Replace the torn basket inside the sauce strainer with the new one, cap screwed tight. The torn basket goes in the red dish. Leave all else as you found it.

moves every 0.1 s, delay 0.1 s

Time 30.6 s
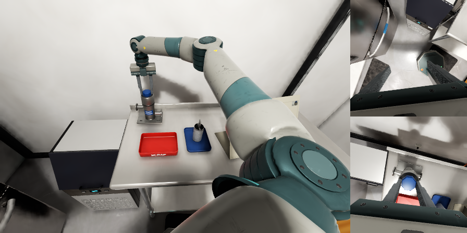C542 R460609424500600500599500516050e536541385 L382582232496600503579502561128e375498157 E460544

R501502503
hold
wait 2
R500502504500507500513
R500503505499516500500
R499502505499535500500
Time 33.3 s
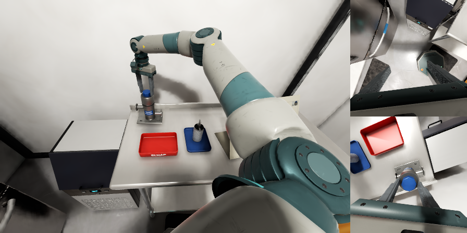C543 R460609425500600501414500551063e534534384 L382583232496600503579502561128e375498157 E460544

R498502502499571500500
R498502503499551500500
R498502503499529500500
R498502503
R498502503500503500460
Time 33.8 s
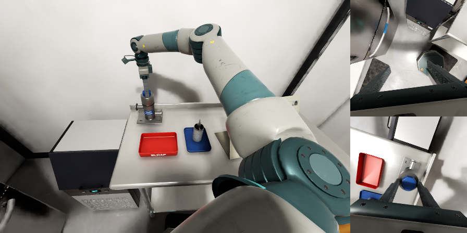C543 R460609425500600500482500598063e533532383 L382582232496600503579502561128e375498157 E460544

R498502503500500500460
R498502503500500500460
R498502503500499500490
R498502503500496500490
R498502503500476500490
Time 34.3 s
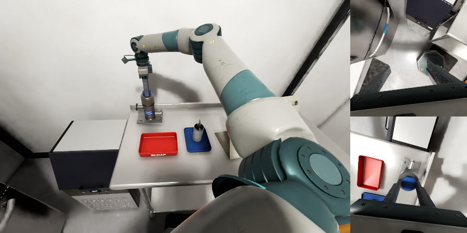C543 R460609425500600500484500599050e533532383 L382582232496600503579502561128e375498157 E460544

R498502503500454500500e492486496
R498502503500436500500
R498502503500429500500
R499502502500427500500
R499502502500426500500
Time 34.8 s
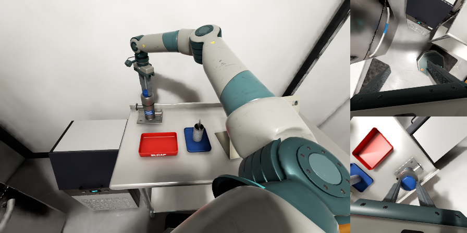C543 R460609425500600500425500566050e533533383 L382582232496600503579502561128e375498156 E460544

R499502502500425500500
R499502502499425500500
R499502502499425500500
R500502502499426499500
R500502502500426499500e492491498
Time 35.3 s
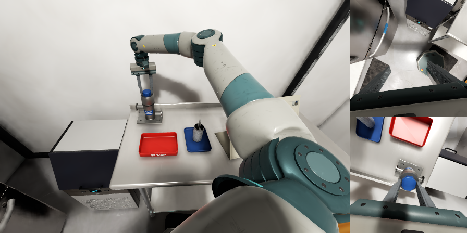C543 R460609425499600501405500468050e535536384 L382582232496600503579502562128e375498156 E460544

R500502502500426499500
R500502502500425499500
R501502502500425499500
R501502502500425499500
R501502503500426499500
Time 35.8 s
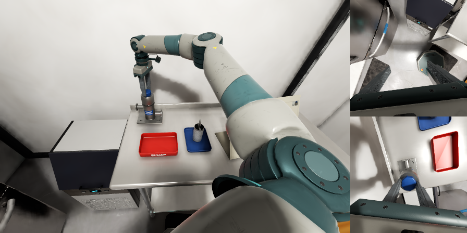C543 R460609425499600500480500402050e535538384 L382582232496600503579502562128e375498156 E460544

R501501503501426499500e492490498
R501501503501426499500
R501500504501426500500
R501500504501425500500
R501499504500425500500
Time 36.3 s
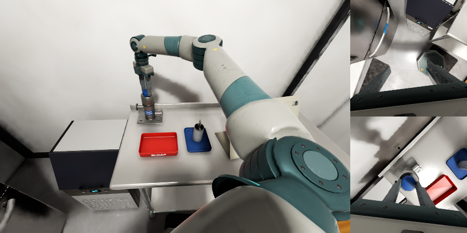C543 R460609424500600500574500433050e535539384 L382582232496600503579502561128e375498156 E460544

R500498504500429500500
R500498504500449500500
R500499504500472500500
hold
R497501503500497500500
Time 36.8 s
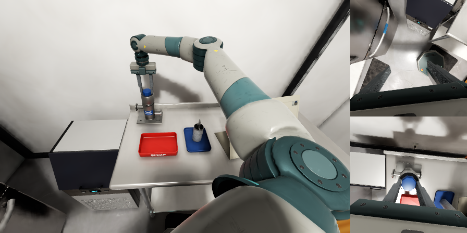C543 R460608425500600500600500503050e535541385 L382582232495600503579502561128e375498156 E460544

hold
hold
hold
R499493503e491481497
R500483503
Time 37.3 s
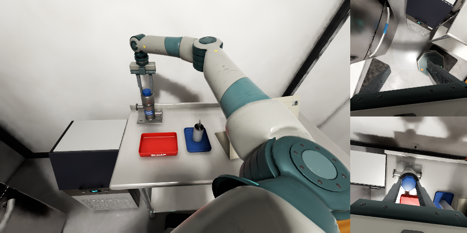C543 R460608425500600500600500504050e535541385 L382582232496600503579502562128e375498156 E460544

R502469503500502500500
R508459502500506500500
R526464501500512500500
R546476501499517500500
R562495500499522500500
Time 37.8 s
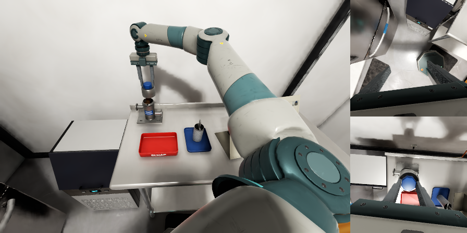C542 R467594424500600501600500493050e543533385 L382583232496600503579501562128e376498156 E460544

R569509500499524501500
R569523499499525501500
R566533499499525500500e557502494
R559543498498525500500e550506493
R551551497498525500500e542510493
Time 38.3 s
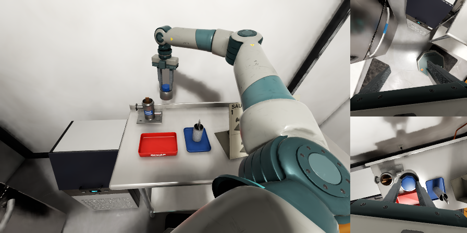C543 R492601423500600501593501463050e565536384 L382582232495600503579502561128e374498156 E460544

R543559497499525500500e535512493
R535565497499525500500e527514494
R527569498499525500500e518517496
R519570497499524500500e509515498
R512565498499521500500
